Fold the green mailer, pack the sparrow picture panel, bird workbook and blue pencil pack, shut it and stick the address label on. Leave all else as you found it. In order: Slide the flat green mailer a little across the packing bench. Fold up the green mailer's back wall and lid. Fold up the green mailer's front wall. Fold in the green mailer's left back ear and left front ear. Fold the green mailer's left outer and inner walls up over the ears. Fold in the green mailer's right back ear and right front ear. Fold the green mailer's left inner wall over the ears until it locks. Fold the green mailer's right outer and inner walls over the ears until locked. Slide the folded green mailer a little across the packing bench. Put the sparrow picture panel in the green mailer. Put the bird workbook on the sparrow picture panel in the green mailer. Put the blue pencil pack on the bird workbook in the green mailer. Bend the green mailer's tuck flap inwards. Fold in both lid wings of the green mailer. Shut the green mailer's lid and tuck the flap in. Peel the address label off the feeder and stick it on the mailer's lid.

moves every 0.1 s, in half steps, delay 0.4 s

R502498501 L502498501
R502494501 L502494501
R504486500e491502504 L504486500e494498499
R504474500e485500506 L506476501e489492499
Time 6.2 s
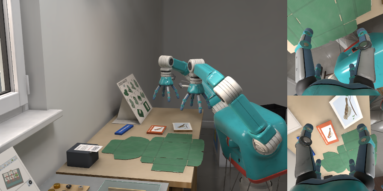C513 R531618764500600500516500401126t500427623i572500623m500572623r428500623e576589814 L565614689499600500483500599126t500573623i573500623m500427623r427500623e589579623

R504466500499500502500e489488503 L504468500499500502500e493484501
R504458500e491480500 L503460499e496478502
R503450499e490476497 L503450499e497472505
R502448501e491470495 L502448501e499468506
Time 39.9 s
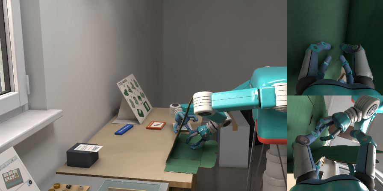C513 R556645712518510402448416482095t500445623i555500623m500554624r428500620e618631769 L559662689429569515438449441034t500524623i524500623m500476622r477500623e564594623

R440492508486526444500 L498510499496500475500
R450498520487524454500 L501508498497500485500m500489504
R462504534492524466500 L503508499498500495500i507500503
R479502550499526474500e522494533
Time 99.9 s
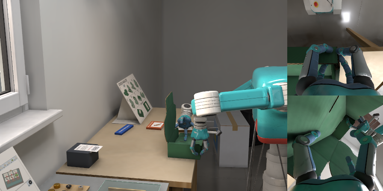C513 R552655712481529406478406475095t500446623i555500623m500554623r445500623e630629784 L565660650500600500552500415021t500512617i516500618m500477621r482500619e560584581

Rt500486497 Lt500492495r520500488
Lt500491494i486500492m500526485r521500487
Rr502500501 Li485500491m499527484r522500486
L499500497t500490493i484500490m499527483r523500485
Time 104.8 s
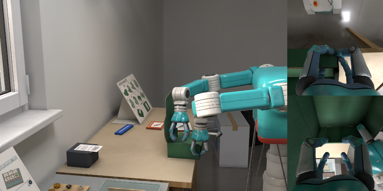C513 R540645656494596474552480417050t500468623i532500623m500532623r468500623e589590725 L565661650499600500552501415013t500507614i512500615m500481618r484500617e560585581

R500540500t500505500i496500500m500495500r506500500 L498498499m500530479
R502522501t500505500i496500500m500495500r506500499 L501498498500498500500i486500490
R501510498t500505500i496500500m500495500r506500499
Rt500505500i496500500m500495500r501500499
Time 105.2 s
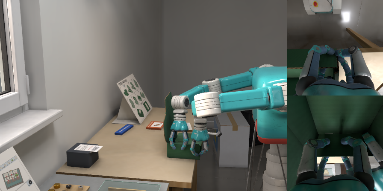C513 R540657656495596474553480418039t500474623i528500623m500527623r475500624e591597723 L564661650500600500552500415012t500507614i511500615m500481619r484500617e560585581

R501500498t500501500i496500500m500495500
Ri496500500m500495500
R502500497i495500500m500499499
Rt500508496i491500496m500490495r510500496
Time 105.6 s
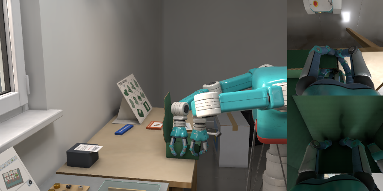C513 R539664656495596474553480418027t500480623i523500623m500521623r480500623e592600721 L564661650500600500553500415010t500506614i509500614m500482619r484500617e560585581

Rt500521489i474500485m500474483r526500485
Rt500529480i462500469m500462469r538500471
Rt500528480i462500467m500461466r538500468 Lm500527480
R501496498t500523483i467500472 Lt500495497i489500493m500522485r519500488
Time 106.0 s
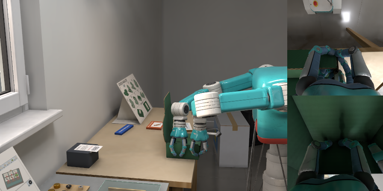C513 R539664656494596474553481417024t500481624i520500623m500518624r480500623e592600721 L564661650500600500553500415010t500506614i509500615m500483619r484500617e560585581

Rt500521484i469500474 Lt500498499i493500496m500518489r516500491
Lt500501501i497500499m500513492r511500494
Lt500499499i495500497m500515490r513500492
Lt500496497i491500494m500519487r517500489
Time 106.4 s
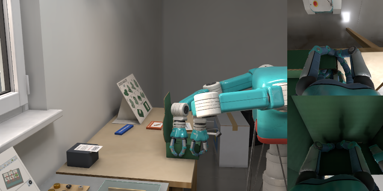C513 R539664655495596474553481417011t500490620i513500620m500514621r485500621e592601720 L564661650500600500553500415005t500505613i509500614m500487617r486500617e560585581

Lt500493495i487500491m500522483r520500486
Lt500492495i486500490m500524482r522500485
R501502498
R501506498 Lt500493495
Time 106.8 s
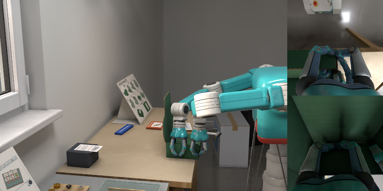C513 R539664655495597475553481417011t500490620i513500620m500514621r485500621e592600720 L564661650500600500553500415006t500506614i509500615m500487617r486500617e560584581

R503508499 Lt500495496i489500492m500521484r519500487
R503512499t500521485i469501474m499463466r536501468 Lt500500499i496500498m500514491r512500493
Ri469501474m499463466r536501468 Lt500501500i497500498m500513491r511500493
Ri469502475m499463466r536501469 Lt500497499i493500496m500517489r515500491
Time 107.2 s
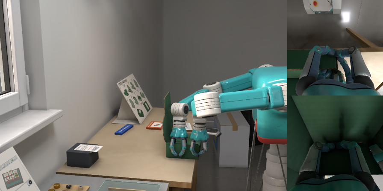C513 R539664655495597475553481417011t500490620i513500620m500514621r485500621e592600720 L564661650500600500553500415005t500505614i509500614m500487617r486500617e560585581

Ri469502475m499463466r536502469 Lt500494496i489500492m500520485r519500487
Rt500520486i469502475m499463466r536502468 Lt500492494i486500490m500523482r522500484
Rt500516490i475502482m499469476r529502478 Lt500492494
Rt500506497i491501495m499488494r512501494
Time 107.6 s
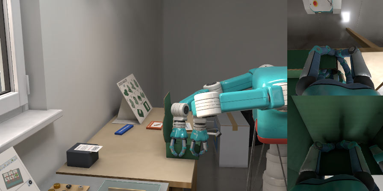C513 R539664655494597475553481417011t500490620i513500619m500514621r485500621e592601720 L564661650500600500553500415006t500506614i509500615m500487618r486500617e560585581

Rt500499500i501500500m500501500r499500500 Lt500493495
Rt500498500i502500500m500502500r498500500
Rt500497500i503500501m500502500r498500500
Rt500496500i504500501m500503500r497500500
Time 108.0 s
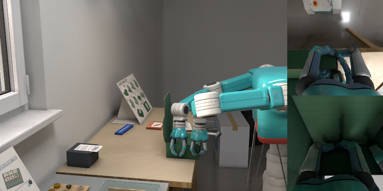C513 R539664655495597475553481418011t500490620i513500619m500514621r485500621e592601720 L564661650500600500553500415005t500505614i509500614m500487617r486500617e560585581

hold
Rt500497501i503500501
R500498500i502500500
R502478501t500498501i501500500e494484506 L500498500
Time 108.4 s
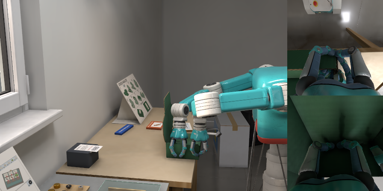C513 R539665655494596474553481418016t500488620i515500619m500517622r482500621e592601720 L564661650500600500553500415005t500505614i508500614m500487618r486500617e560585581

R502456501i499500500
R499438502i498500500r501500500
R501428503t500498500i500500501m500502500r500500501
R502426508503500499500t500496502i503500502m500503501r498500501
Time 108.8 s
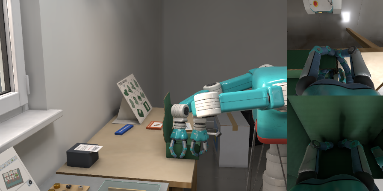C513 R539666655494596474553481418021t500484620i518500620m500519622r480500621e592602720 L564661650500600500553500415005t500505614i508500614m500486618r485500617e560585581

R506430522505500498500t500495502i505500502m500503501r497500501
R515446559514500496500m500503501
R524466599522502494500t500497501i503500501e493466574
R534482611529506493500i502500501e498468577 L503498499
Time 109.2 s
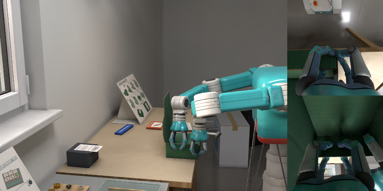C513 R539654655494596474553481418024t500483621i517500620m500520622r480500622e590595723 L564661650500600500553500415005t500505614i508500614m500486618r485500617e560585581

R542492609530508492500i502500501r499500501e502476570 L505498498t500497498i493500496m500518488r516500490
R545498606522514494500 L507498495t500501500i498500498m500514491r512500493
R545498606514520496500 L511498493t500498498i494500496m500518488r516500490
R548500606506522497500 L514498492t500498499i495500497m500517489r515500491
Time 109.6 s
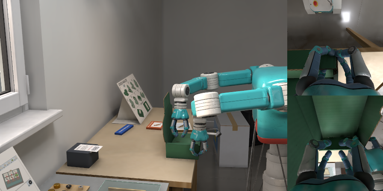C513 R542642668497599483552488415032t500478623i522500622m500523623r478500622e589587734 L564661650500600500553500415005t500505614i508500614m500486618r485500617e560585581

R547500603501524498500 L512498491t500499500i497500498m500515491r512500493
R549502604500526500500e546496602 L511498493
R547502596500524500500e551492593 L511498493
R532500557501514498500 L510498494
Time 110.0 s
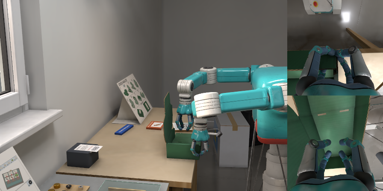C513 R552642692500600500542500409033t500477623i523500623m500523623r476500623e591583753 L565661649500600500553500415007t500506614i509500614m500486618r485500617e560585580

R512498519 L506498497
hold
Lt500498499i495500497m500517490r514500492
Lt500495496i491500494m500520486r518500488
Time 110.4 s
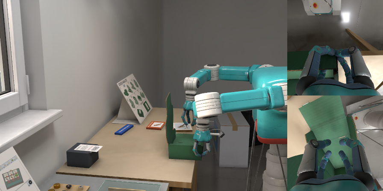C513 R562642715500600500525500403033t500477623i523500623m500523623r476500623e601582775 L567661647500600500553500415007t500506615i509500615m500486618r485500617e561585579

Lt500499499i497500498m500515491r512500493
hold
hold
hold
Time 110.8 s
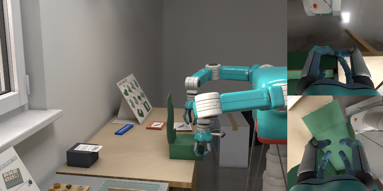C513 R564642717501600501523500403033t500477623i523500623m500523623r476500623e603582777 L568661647500600500553500415007t500506615i509500615m500486618r485500617e561585578

hold
hold
R502498505497504501500t500491500i508500500m500509500r492500500 L503498499500502500500
R502498513497506501500t500483500i517500500m500517500r483500500 L503498499500504500500
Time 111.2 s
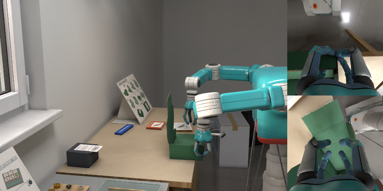C513 R564642717501600501523500403033t500477623i523500623m500523623r476500623e603582777 L568661647500600500553500415007t500506614i509500615m500486618r485500617e561585578

R502500517497508501500t500476500i524500500m500524500r476500500 L503498499500506500500
R502500517497508501500t500474500i527500500m500527500r473500500 L501498498500508500500
R502500517497508501500t500473500i529500500m500529500r471500500 L500498500500508500500t500497498i493500496m500518488r516500491
R503500515497506501500t500475500i528500499m500528499r472500499 Lt500494496i489500493m500522484r519500487
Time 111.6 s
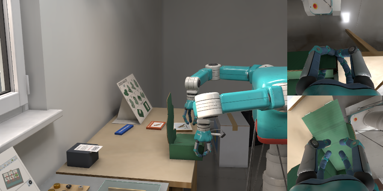C513 R564642717501600500522500402036t500475623i525500623m500525623r475500623e603582778 L568661647500600500552500415007t500506614i509500615m500486618r485500617e561585578

R502498508497504501500i519500499m500519499 L502498501500502500500t500492494i486500490m500525481r522500484
Rt500491499
hold
Li487500491
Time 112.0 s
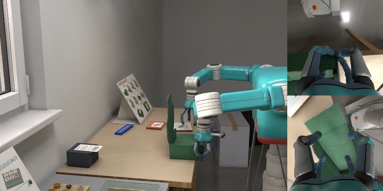C513 R564643721500600498516498401096t500445624i554500624m500554624r446500624e606583781 L568661647500600500548500412007t500506614i509500614m500486618r486500617e561584578

hold
L500498496
L500498491
L500498484t500496497i490500493m500521485r518500487
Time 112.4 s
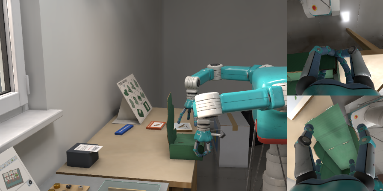C513 R564643722500600497514497401126t500428623i573500623m500573623r427500623e607583782 L568661647500600500547500412005t500505613i508500614m500486618r486500617e561584578

L499496481t500501500i498500498m500514491r511500493
L500496484t500501501i498500499m500513492r511500494
L500498488
L499498493
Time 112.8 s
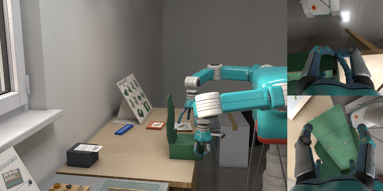C513 R564643722500600497514497401126t500427623i573500623m500573623r427500623e606583782 L568661646500600500547500412004t500505613i508500614m500487617r487500617e561584578

hold
Lt500499499
hold
Lr510500494
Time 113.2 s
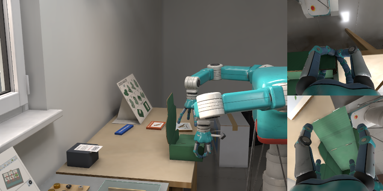C513 R564643722500600497514497401126t500427623i573500623m500573623r427500623e606583782 L567661643500600500547500412006t500506614i509500614m500487617r486500617e562584574

Lt500512506i509500505m500500501r498500501
L502496501t500535511i534500511m500473508r472500508
L502494501t500548509i548500508m500453506r454500506
L503488499t500544503i545500503m500451502r452500503
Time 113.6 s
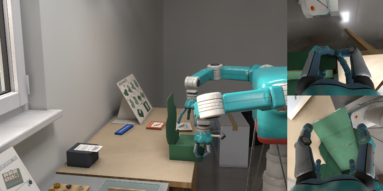C513 R564643722500600497514497401126t500427623i573500623m500573623r427500623e606583782 L567661642500600500547500412006t500506614i509500615m500487617r486500617e562584574

L501466498m500459495r467500498
L500440500t500512498m500473493r487500498e502460497
L496422500m500482494e504446493
L487418502i502500500m500502500r501500500
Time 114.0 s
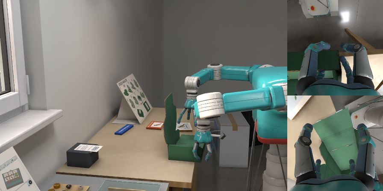C513 R564643722500600497514497401126t500427623i573500623m500573623r427500623e606583782 L567661643500600500547500412055t500536625i534500625m500467625r466500624e562584574

L464442514497494501500m500510503
R500498504 L444476526493490501500m500512504r501500500
R490502522496504500500 L437506533492490502500m500508502
R481508538491510500500 L442526534494492503500m500504501
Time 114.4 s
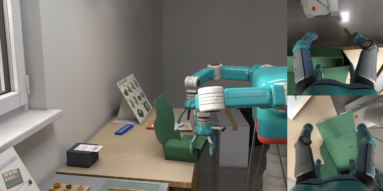C513 R564643722500600497514497401126t500427623i573500623m500573623r427500623e606583782 L567650642500600500547500412123t500562623i562500623m500425620r436500623e562576573

R478510538490512501500 L465552521
R480512532489512503500 L486570508
R481516521489512503500 L500572500
R485520514490512501500 L503560499r503500501e499532511
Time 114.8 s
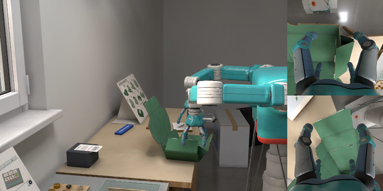C513 R563644724500600496513496401126t500427623i573500623m500573623r427500623e607584783 L556643647500600496552497415114t500563623i563500623m500435623r437500623e561573579

R486520504491508500500 L503542502
R489522496493504501500 L503528502r504500501
R490526485496502502500 L503520502
R492528482497502501500 L502516501r506500502
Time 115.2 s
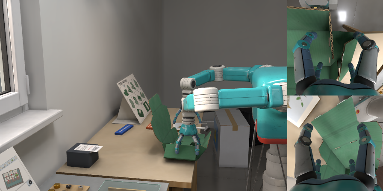C513 R558647731498599487504488401126t500427623i573500623m500573623r427500623e612587788 L551657650499600494554496416113t500563623i563500623m500437623r435500622e559582584

R495518488 L503514499
Li503500499r506500502
R501498498 Lr506500502
Li504500500
